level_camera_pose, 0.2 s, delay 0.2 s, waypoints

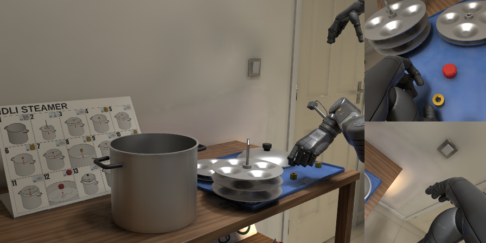R 600 -56 1363, 0 100 0, -64 0 77, 96, tips 15 -12 123, 21 106 124, 4 106 125, -13 107 122, -28 104 102. L 374 351 1117, -20 94 28, 82 0 57, 20, tips 17 -22 106, 17 -71 107, 6 -43 74, -10 -40 66, -21 -39 60. Base. Camera 403, 0 18 98, 100 0 0
R650486591500600500436500577096t500500500i500500500m500500500r500500500l500500500 L593588529480594528582500557020t500500500i500500500m500500500r500500500l500500500 B500500500

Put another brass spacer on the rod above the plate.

L593588529480594528582500557019i501500500
